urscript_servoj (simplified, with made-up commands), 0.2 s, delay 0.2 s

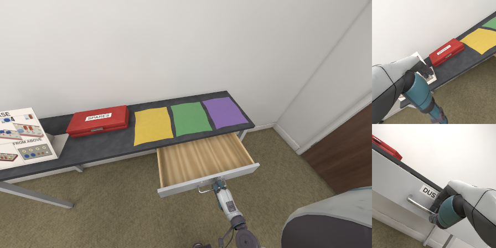R joints -30 29 -16 119 -99 -30 116, 326 -231 708, 64 0 -77, 77 0 64, 6, tips 22 48 153, 30 74 154, 6 75 154. L joints -7 52 53 131 69 -91 9, 422 550 1114, 0 0 -100, -100 0 0, 119, tips 21 13 152, 30 -130 154, 6 -130 154. Torso joints 516. Base. Head -14 48. Camera 166 -19 1487, 65 -16 -74, -24 -97 0
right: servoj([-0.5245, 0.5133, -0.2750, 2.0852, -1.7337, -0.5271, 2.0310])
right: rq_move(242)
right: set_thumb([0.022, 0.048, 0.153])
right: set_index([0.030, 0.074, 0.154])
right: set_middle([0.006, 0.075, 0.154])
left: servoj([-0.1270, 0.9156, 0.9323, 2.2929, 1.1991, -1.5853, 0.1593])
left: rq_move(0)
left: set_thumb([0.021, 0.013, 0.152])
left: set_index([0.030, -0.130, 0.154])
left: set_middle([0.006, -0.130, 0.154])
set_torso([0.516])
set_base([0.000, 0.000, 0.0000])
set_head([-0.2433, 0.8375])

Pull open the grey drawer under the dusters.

right: servoj([-0.5463, 0.5242, -0.2834, 2.0906, -1.7591, -0.5483, 2.0547])
right: rq_move(255)
right: set_thumb([0.026, 0.078, 0.140])
right: set_index([0.029, 0.053, 0.146])
right: set_middle([0.006, 0.065, 0.150])
left: servoj([-0.1275, 0.9145, 0.9337, 2.2930, 1.1995, -1.5856, 0.1581])
